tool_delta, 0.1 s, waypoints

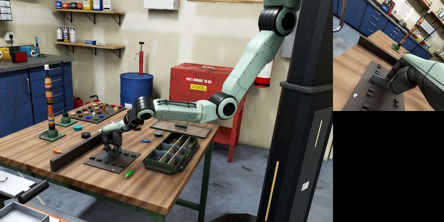R -200 524 1001, -8 100 5, -85 -10 51, 0, tips 20 49 148, 22 65 150, 8 52 82, -13 48 73. Base. Camera 562, 2 32 95, 100 -5 0

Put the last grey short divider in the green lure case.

R499501489500500500500t501510496i502492497m500500495r500501497 B500500500
